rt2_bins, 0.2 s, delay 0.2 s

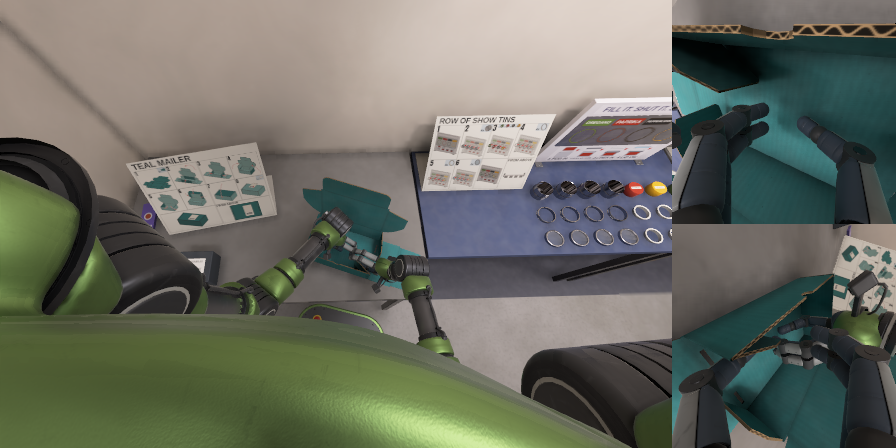R 345 -4 77, 22 80 -56, 14 54 83, 58, tips 0 -38 145, 12 37 147, -12 37 147. L 388 53 27, -3 -43 -90, 7 90 -43, 30, tips 0 23 144, 12 -25 147, -12 -24 146. Base. Camera 83 12 1002, 38 9 -92, 24 -97 0

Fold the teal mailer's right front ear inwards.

0 128 128 128 128 128 128 138 128 128 128 128 128 128 128 128 128 128 128 128 128 128 128 126 128 129 128 128 128 128 128 128 128 128 128 128
